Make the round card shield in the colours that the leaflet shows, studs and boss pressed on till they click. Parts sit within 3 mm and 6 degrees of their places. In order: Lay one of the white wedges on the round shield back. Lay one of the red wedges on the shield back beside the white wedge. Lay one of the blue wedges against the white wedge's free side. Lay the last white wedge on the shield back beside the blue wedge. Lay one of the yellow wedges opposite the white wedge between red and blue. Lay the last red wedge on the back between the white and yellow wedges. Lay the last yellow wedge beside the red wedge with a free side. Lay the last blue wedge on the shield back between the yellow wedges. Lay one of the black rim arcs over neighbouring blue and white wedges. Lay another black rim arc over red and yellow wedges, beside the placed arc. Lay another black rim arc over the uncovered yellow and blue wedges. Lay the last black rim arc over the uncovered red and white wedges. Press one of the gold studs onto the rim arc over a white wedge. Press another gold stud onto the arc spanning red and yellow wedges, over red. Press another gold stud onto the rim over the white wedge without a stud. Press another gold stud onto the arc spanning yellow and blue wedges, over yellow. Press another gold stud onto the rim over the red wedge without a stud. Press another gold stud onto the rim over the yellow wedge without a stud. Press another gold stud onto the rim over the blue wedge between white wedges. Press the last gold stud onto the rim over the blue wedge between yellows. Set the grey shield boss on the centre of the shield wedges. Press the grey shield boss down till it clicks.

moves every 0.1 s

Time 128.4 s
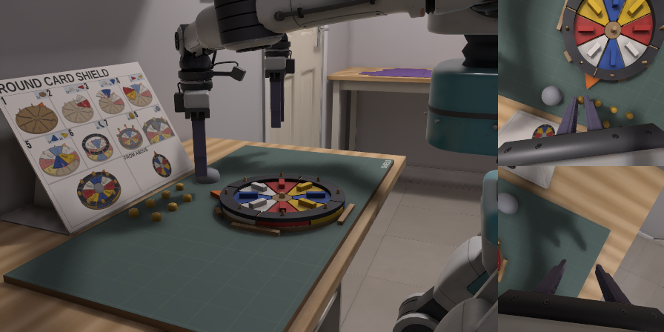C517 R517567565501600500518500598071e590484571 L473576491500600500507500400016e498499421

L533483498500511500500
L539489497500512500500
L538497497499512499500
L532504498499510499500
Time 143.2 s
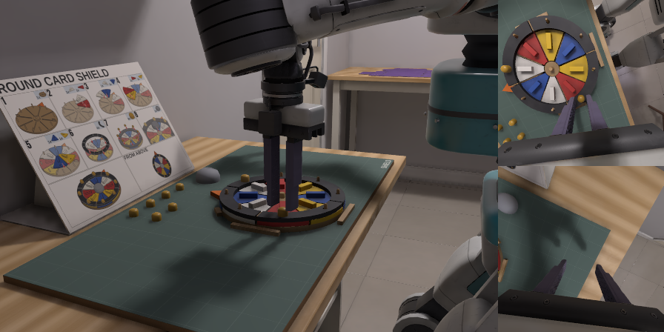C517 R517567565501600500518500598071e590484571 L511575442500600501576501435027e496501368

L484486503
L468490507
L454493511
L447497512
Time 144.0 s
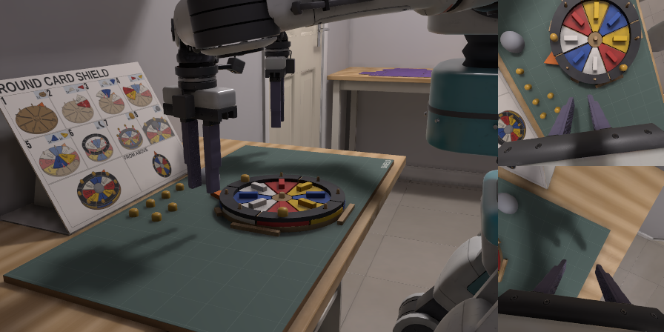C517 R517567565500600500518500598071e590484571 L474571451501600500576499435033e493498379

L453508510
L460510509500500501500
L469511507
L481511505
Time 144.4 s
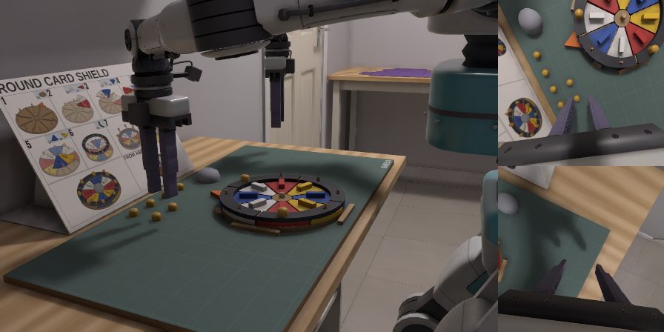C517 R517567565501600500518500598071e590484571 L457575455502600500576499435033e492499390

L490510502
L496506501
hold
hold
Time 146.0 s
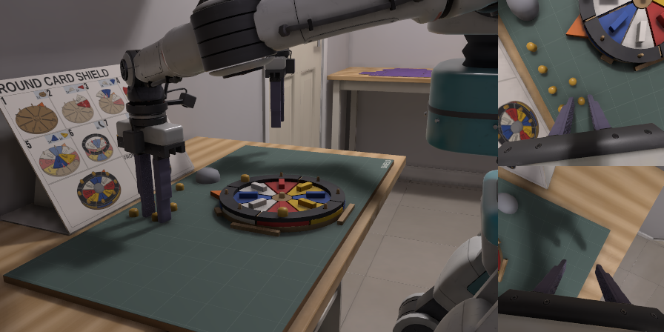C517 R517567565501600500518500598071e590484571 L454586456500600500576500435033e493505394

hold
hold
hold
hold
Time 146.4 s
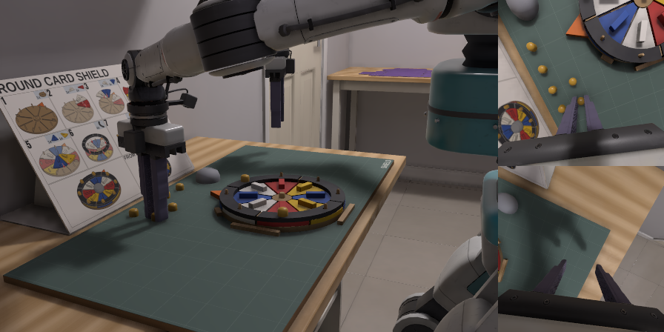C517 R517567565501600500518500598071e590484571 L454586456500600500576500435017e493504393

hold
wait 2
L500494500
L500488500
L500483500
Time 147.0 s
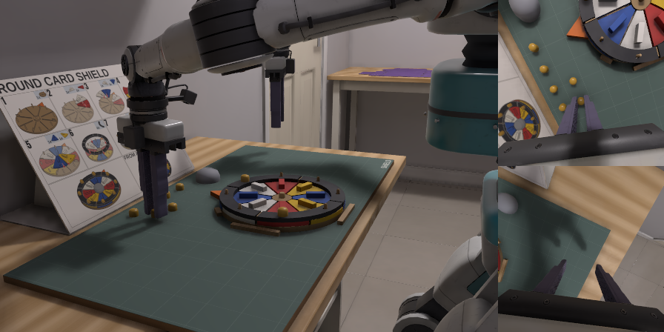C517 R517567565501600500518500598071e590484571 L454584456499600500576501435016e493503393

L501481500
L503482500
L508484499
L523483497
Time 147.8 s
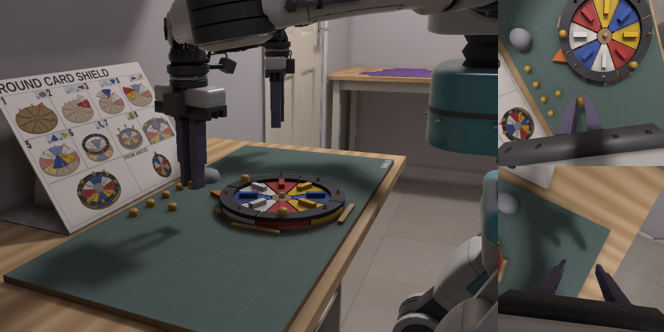C517 R517567565501600500518500598071e590484571 L475571454499600500576501435016e493497380

L544504495
L536508496
L527510498
L516511498
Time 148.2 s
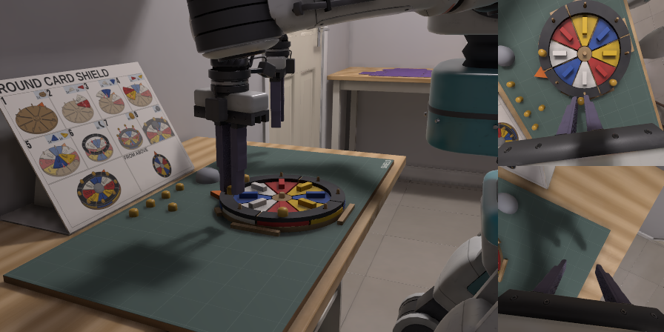C517 R517567565501600500518500598071e590484571 L490573452499600500576501435016e494499377

L507509499
L503505500
hold
L500500500
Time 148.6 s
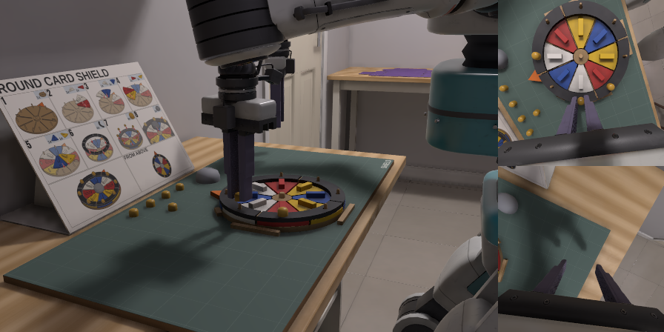C517 R517567565501600500518500598071e590484571 L492576451500600500576500435016e494500376

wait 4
L500501500
L500502500
L500504500
L500505501
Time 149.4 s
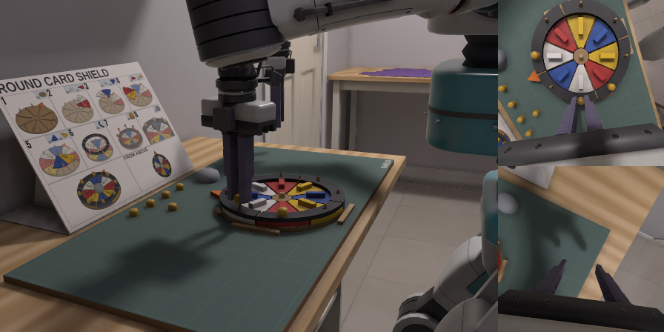C517 R517567565501600500518500598071e590484571 L492577451500600500576500435016e494501377

L500505501
L500504500
L500504500
L500505500
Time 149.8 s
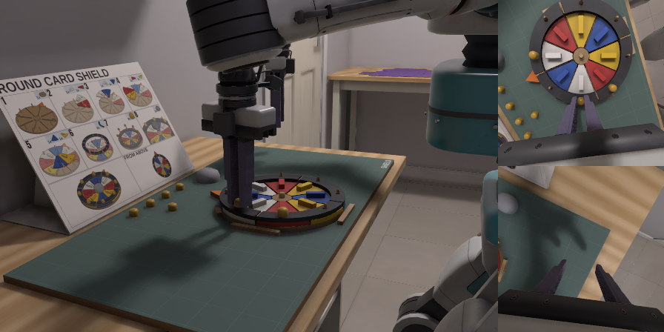C517 R517567565501600500518500598071e590484571 L492579451500600500576500435016e494502377

L500504500
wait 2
L500503500
L500505500
L500508500
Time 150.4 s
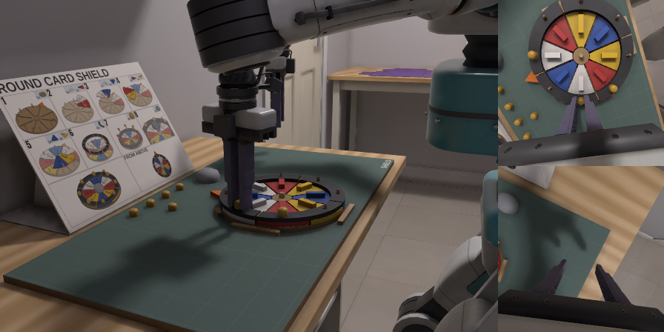C517 R517567565500600500518500598071e590484571 L492580451499600500576501435016e494502377

L500510499
L500511499
hold
L500512499
hold
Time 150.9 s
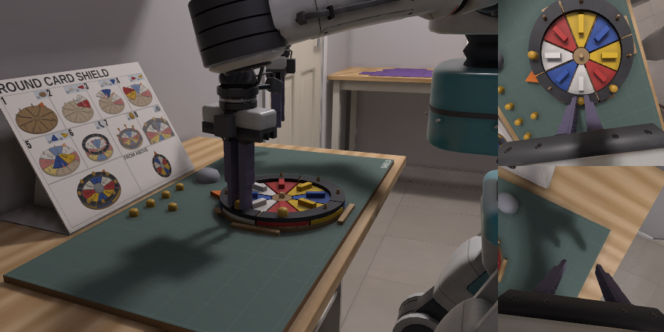C517 R517567565500600500518500598071e590484571 L492580452499600500576501435016e494502377

hold
hold
L500513499
hold
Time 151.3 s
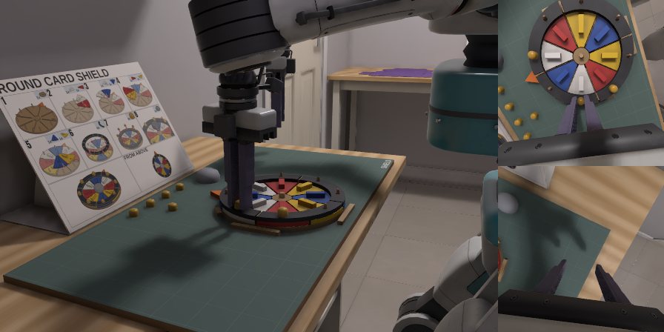C517 R517567565500600500518500598071e590484571 L492580452499600500576501435016e494502377

L500514499
hold
hold
hold
hold
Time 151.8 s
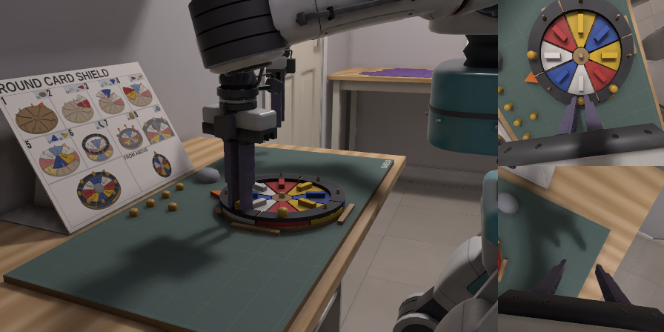C517 R517567565500600500518500598071e590484571 L493580451499600500576501435016e494502377

L499501500
hold
hold
hold
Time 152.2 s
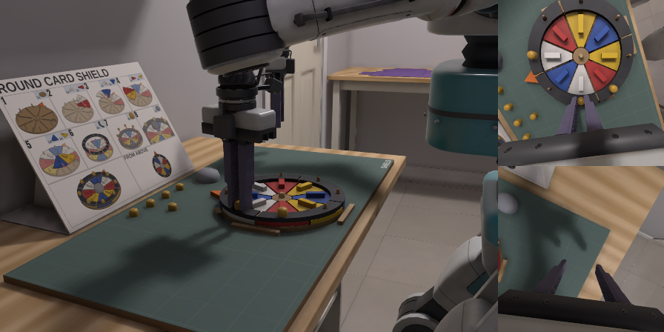C517 R517567565501600500518500598071e590484571 L492580452500600500576500435016e494502377

L500500500
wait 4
L500500500500500500511
hold
hold
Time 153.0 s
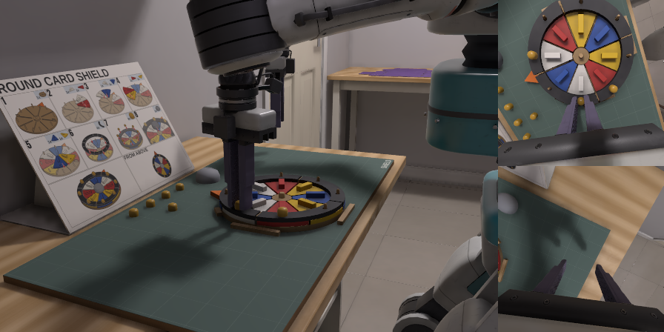C517 R517567565501600500518500598071e590484571 L492580452500600500576500435016e494502377

hold
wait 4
L500501500
L500500499500500500506
L500491499
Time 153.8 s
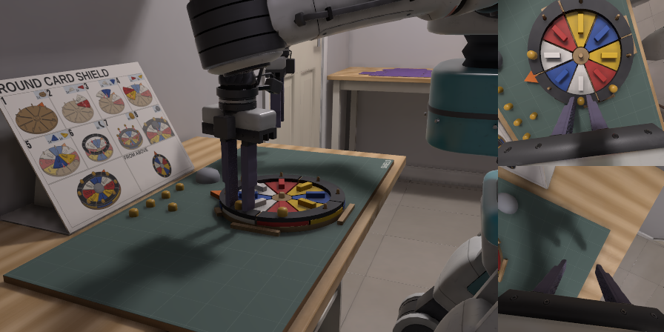C517 R517567565501600500518500598071e590484571 L493580451500600500576500435027e494502377

L499481500
L498482501
L495488503
L480491509
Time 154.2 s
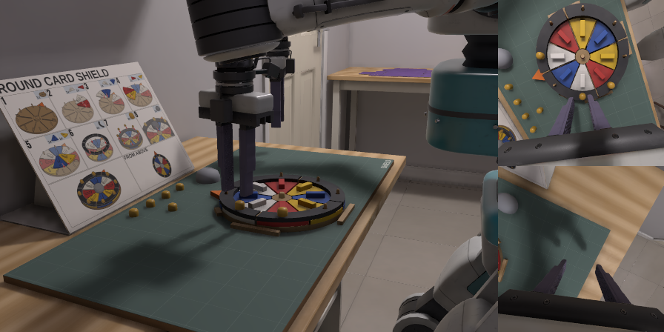C517 R517567565501600500518500598071e590484571 L490573452500600500576500435033e494499377

L465491517
L457495521
L456502521499499500500
L459507519
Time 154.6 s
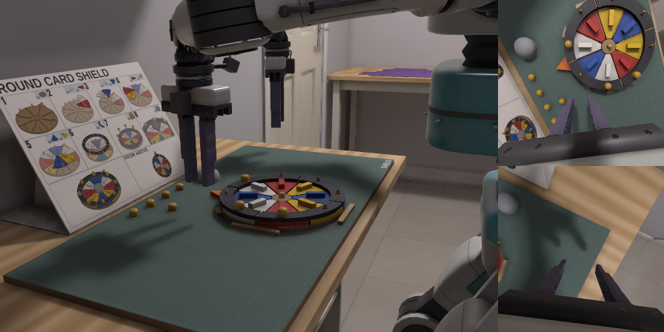C517 R517567565501600500518500598071e590484571 L472572461501600499577499436033e492498388

L463509517
L470511514
L478513510
L487512506
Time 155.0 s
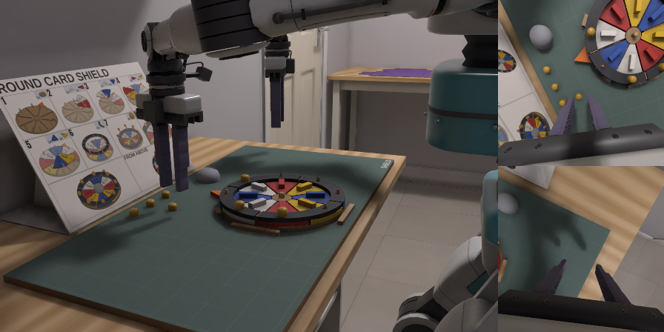C517 R517567565501600500518500598071e590484571 L461576467501600499577499436033e493500400

L494509503
L498505501
L499502500
hold
hold
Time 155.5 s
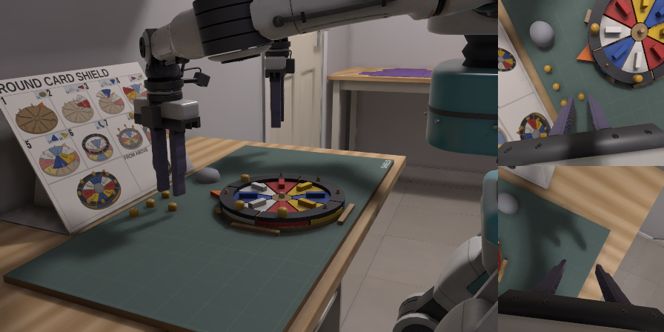C517 R517567565501600500518500598071e590484571 L460578468500600499577500436033e493501401

hold
L500508500501501499500
L500516500
L500516500
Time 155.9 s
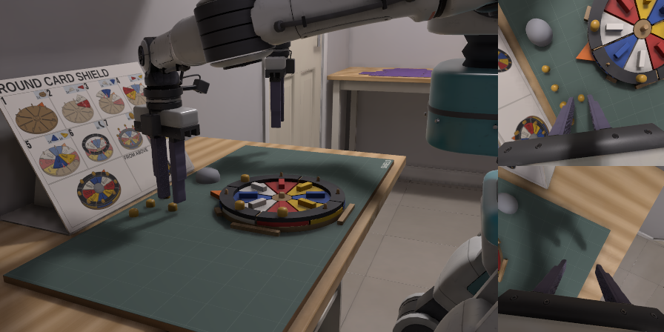C517 R517567565501600500518500598071e590484571 L460583467501600500576499435033e493503401

L500512500
L500509500
L500507500
L500504500
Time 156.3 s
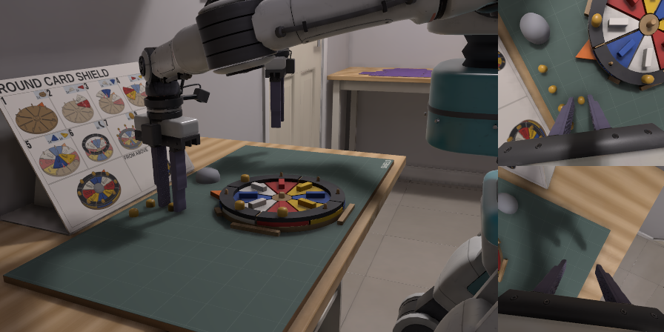C517 R517567565501600500518500598071e590484571 L460586467501600500576499435033e494505402

hold
hold
L500500500500500500467
hold
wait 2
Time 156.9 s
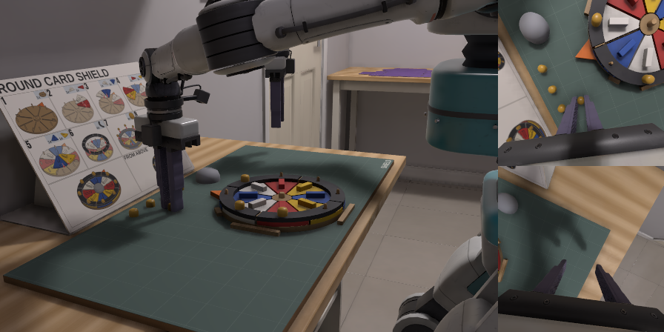C517 R517567565501600500518500598071e590484571 L460586467501600500576499435016e494505402

hold
hold
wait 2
L500494500
L500487500
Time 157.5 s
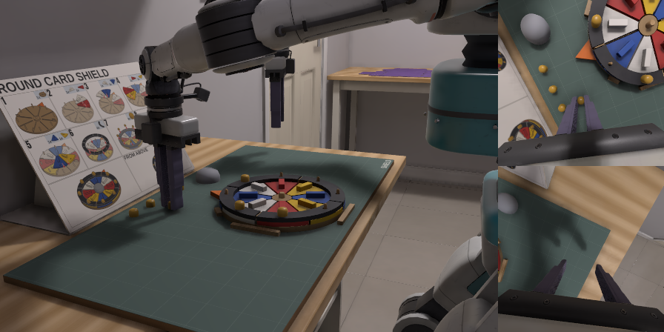C517 R517567565501600500518500598071e590484571 L460585468501600500576500435016e494505402

L500483500
L501482500
L504483501
L511485502
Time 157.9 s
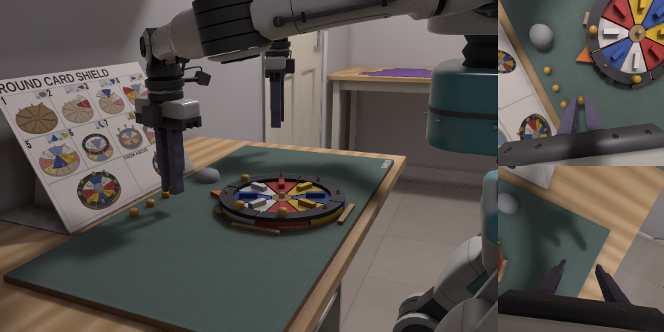C517 R517567565501600500518500598071e590484571 L461577468501600500576500435016e493501401

L525486507
L540486512
L548489514
L549493514
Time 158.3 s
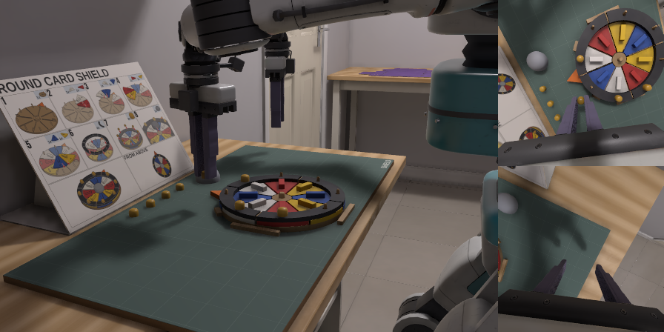C517 R517567565501600500518500598071e590484571 L479572473500600500576500435016e492499399

L549496513
L550497513
L550498514
L549500515
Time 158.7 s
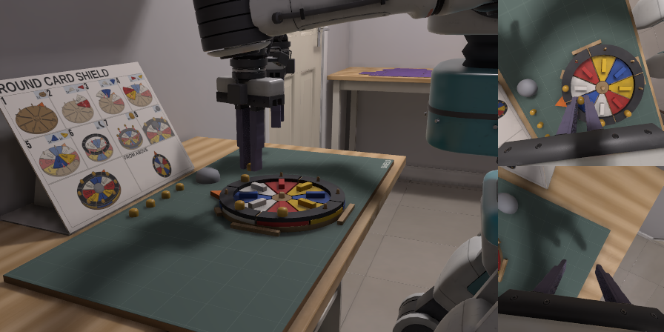C517 R517567565501600500518500598071e590484571 L501570478500600500576500435016e493500402

L549502514
L549502514500500499500
L546503514
L542505512
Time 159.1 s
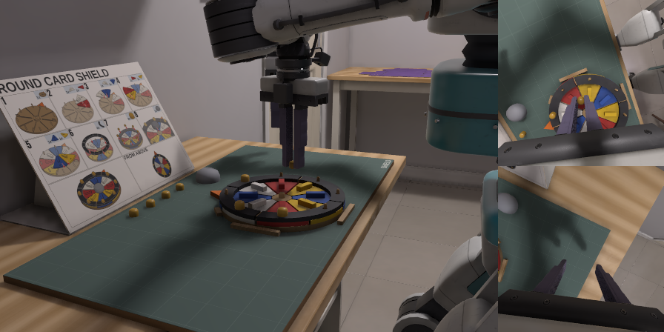C517 R517567565501600500518500598071e590484571 L522572484501600500576499435016e495502412

L535507510
L527508508
L517508505
L509507503
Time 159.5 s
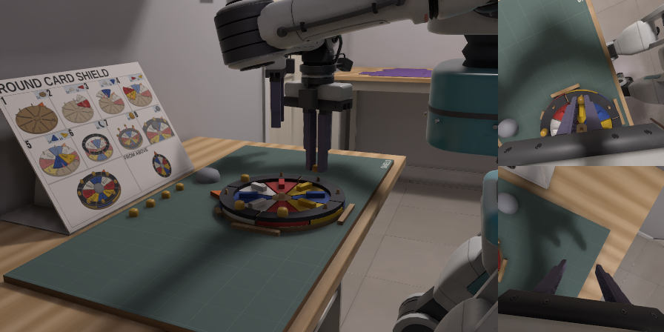C517 R517567565501600500518500598071e590484571 L532575486501600500576499435016e498505419

L504504501
hold
hold
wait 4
L500501500
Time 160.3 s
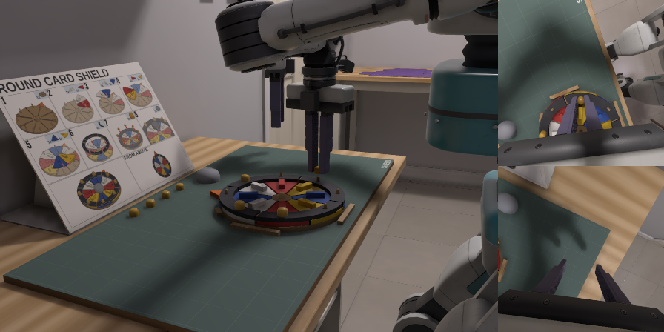C517 R517567565501600500518500598071e590484571 L533576487501600500576499435016e498506419

L499502500
L499504500
L500505500
L500505500
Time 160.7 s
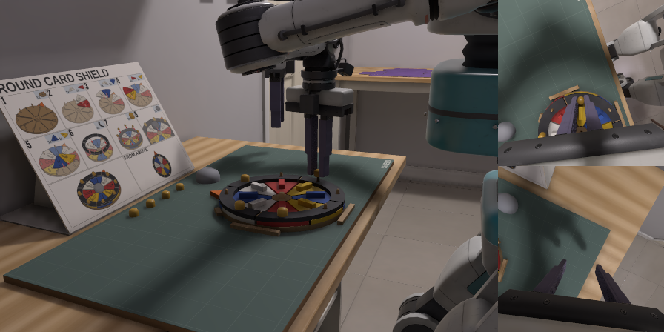C517 R517567565501600500518500598071e590484571 L532578487501600500576499435016e499507419

L500504500
L500504500
L500505500
L500504500
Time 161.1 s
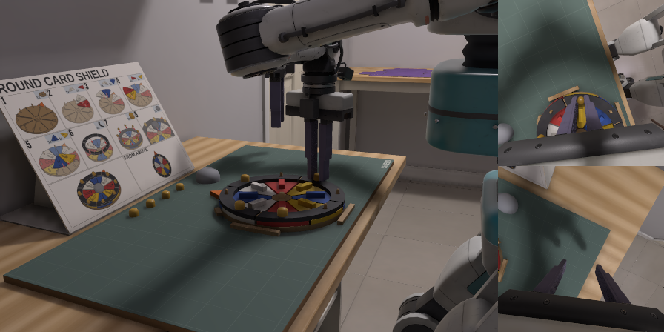C517 R517567565501600500518500598071e590484571 L532580487501600500576499435016e499508419

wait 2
L500502500
L500505500
L500508500
L500510500
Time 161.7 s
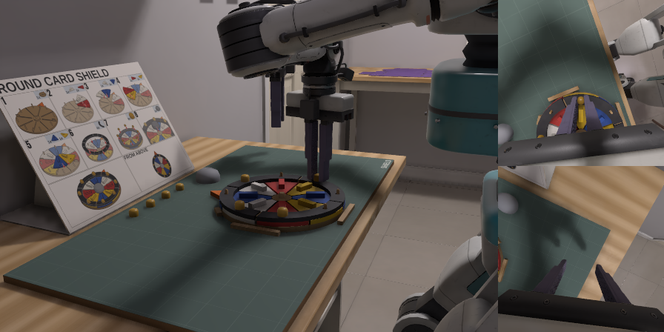C517 R517567565500600500518500598071e590484571 L532580487501600500576500435016e499508419

L500512500
hold
L500512500
hold
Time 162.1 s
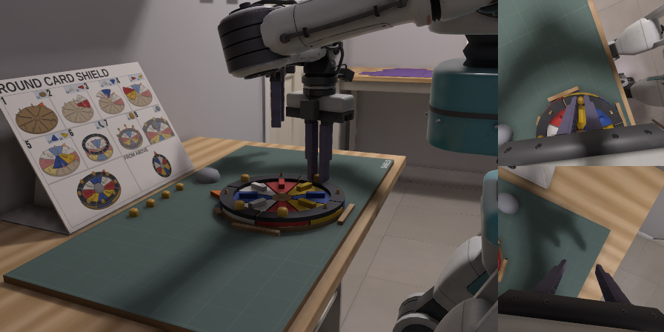C517 R517567565500600500518500598071e590484571 L532580487501600500576500435016e499508419

hold
L499501501
hold
hold
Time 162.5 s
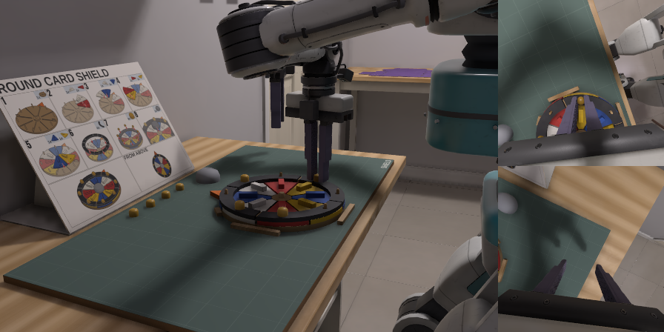C517 R517567565501600500518500598071e590484571 L532580487501600500576499435016e499508419

L500500500
hold
hold
hold
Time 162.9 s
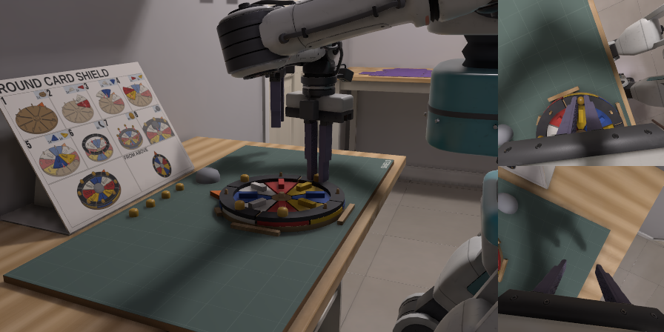C517 R517567565501600500518500598071e590484571 L532580487501600500576499435016e499508419

hold
hold
L500500500500500500511
hold
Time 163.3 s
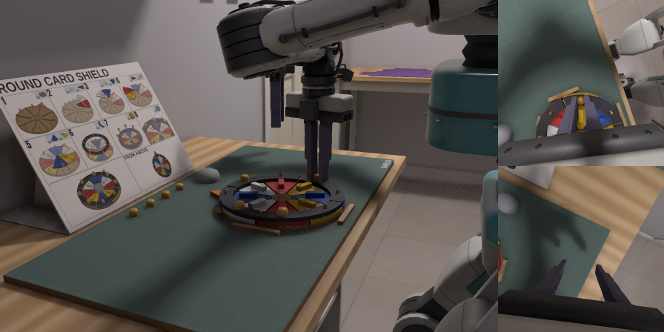C517 R517567565501600500518500598071e590484571 L532580487501600500576499435016e499508419

hold
hold
hold
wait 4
L500497500500500500506
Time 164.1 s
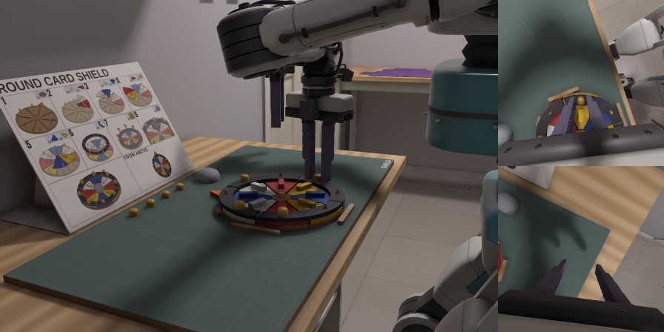C517 R517567565501600500518500598071e590484571 L532580487501600500576499435027e499508419

L500488499
L500481500
L497483501500499500500
L491489501500496500500
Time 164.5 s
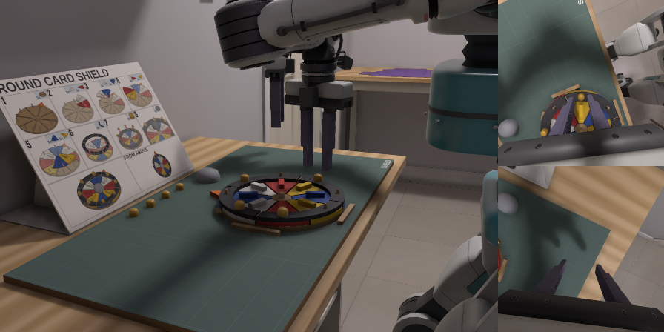C517 R517567565501600500518500598071e590484571 L531573487501600500577499436033e498505419

L476491503501490499500
L464492505502485499500
L458495505502483499500
L457497506502482499500
